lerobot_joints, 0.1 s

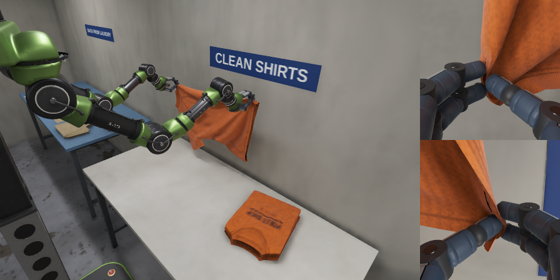R joints 9 45 76 6 -83 -8, 888 -318 571, 98 0 -20, 20 -1 98, 0, tips 0 2 142, 12 14 145, -12 15 145. L joints 8 44 72 5 -82 -7, 886 303 515, 96 0 -28, -28 0 -96, 0, tips 0 5 144, 12 -12 147, -12 -9 147. Torso joints 837. Base. Camera -49 -1036 1017, 59 64 -50, 73 -68 -1
{"right_j1.pos": 9.2, "right_j2.pos": 45.4, "right_j3.pos": 76.0, "right_j4.pos": 6.1, "right_j5.pos": -83.2, "right_j6.pos": -7.7, "right_grip.pos": 0, "right_thumb_x.pos": 0.0, "right_thumb_y.pos": 2.4, "right_thumb_z.pos": 141.6, "right_index_x.pos": 11.5, "right_index_y.pos": 13.9, "right_index_z.pos": 145.2, "right_middle_x.pos": -11.5, "right_middle_y.pos": 15.4, "right_middle_z.pos": 145.0, "left_j1.pos": 7.8, "left_j2.pos": 43.5, "left_j3.pos": 72.1, "left_j4.pos": 4.5, "left_j5.pos": -81.6, "left_j6.pos": -7.0, "left_grip.pos": 0, "left_thumb_x.pos": 0.0, "left_thumb_y.pos": 4.8, "left_thumb_z.pos": 143.6, "left_index_x.pos": 11.5, "left_index_y.pos": -12.1, "left_index_z.pos": 147.2, "left_middle_x.pos": -11.5, "left_middle_y.pos": -9.4, "left_middle_z.pos": 146.9, "t1.pos": 836.8, "forward.pos": 0.0, "left.pos": 0.0, "turn_left.pos": 0.0}

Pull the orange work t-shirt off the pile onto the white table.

{"right_j1.pos": 9.2, "right_j2.pos": 45.2, "right_j3.pos": 76.4, "right_j4.pos": 6.1, "right_j5.pos": -83.4, "right_j6.pos": -7.7, "right_grip.pos": 0, "right_thumb_x.pos": 0.0, "right_thumb_y.pos": 20.3, "right_thumb_z.pos": 129.5, "right_index_x.pos": 11.5, "right_index_y.pos": -3.0, "right_index_z.pos": 138.1, "right_middle_x.pos": -11.5, "right_middle_y.pos": 0.1, "right_middle_z.pos": 138.7, "left_j1.pos": 7.8, "left_j2.pos": 43.3, "left_j3.pos": 72.4, "left_j4.pos": 4.5, "left_j5.pos": -81.7, "left_j6.pos": -6.9, "left_grip.pos": 0, "left_thumb_x.pos": 0.0, "left_thumb_y.pos": -19.3, "left_thumb_z.pos": 128.8, "left_index_x.pos": 11.5, "left_index_y.pos": 10.7, "left_index_z.pos": 136.2, "left_middle_x.pos": -11.5, "left_middle_y.pos": 12.7, "left_middle_z.pos": 135.6, "t1.pos": 836.9, "forward.pos": 0.0, "left.pos": -0.1, "turn_left.pos": 0.0}
